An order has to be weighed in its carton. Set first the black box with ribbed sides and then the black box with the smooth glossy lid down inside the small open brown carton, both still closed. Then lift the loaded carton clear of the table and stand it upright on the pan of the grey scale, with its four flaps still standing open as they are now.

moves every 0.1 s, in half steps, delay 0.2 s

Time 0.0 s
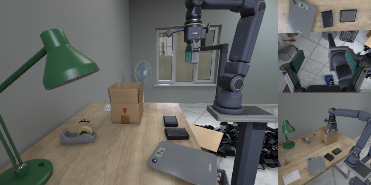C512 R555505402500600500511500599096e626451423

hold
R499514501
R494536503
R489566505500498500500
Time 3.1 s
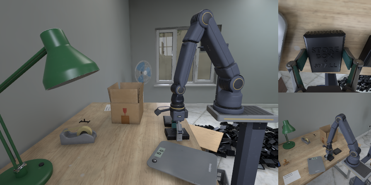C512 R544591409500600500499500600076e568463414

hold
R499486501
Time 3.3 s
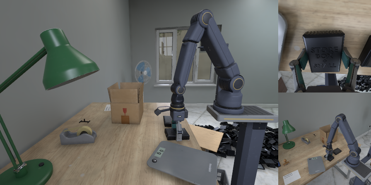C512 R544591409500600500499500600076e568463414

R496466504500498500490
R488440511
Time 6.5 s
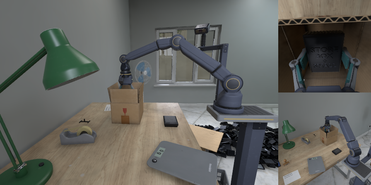C512 R482564463500600500401500515075e550485445

R500574500
R499556499
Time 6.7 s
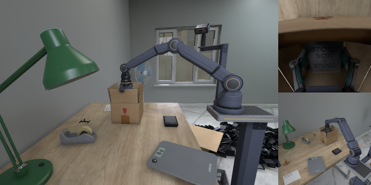C512 R482575463500600500401500515075e547489446

R499540499
R500528500
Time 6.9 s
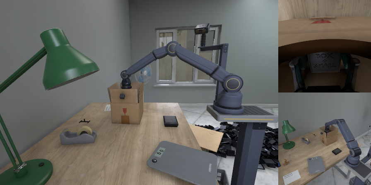C512 R482583463500600500401500515075e546492447

R501522501500500500513
R500512500
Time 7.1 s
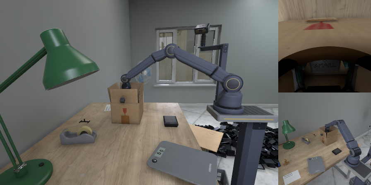C512 R482586463500600500401500515075e545493447

R500506500
hold
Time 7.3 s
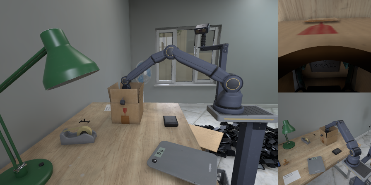C512 R482589463500600500401500515075e544494447

R500502500
hold
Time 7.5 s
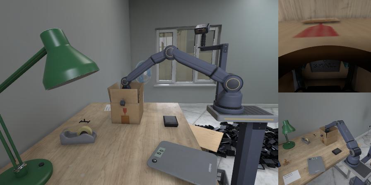C512 R482589463500600500401500515075e544494447

hold
hold
